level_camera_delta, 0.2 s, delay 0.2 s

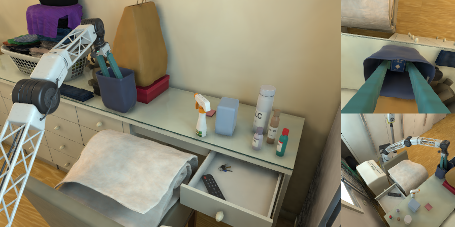R -332 679 1481, 16 94 29, -88 0 48, 71. Camera 957, 0 51 86, 100 0 0

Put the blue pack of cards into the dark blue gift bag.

R501511501499500501495
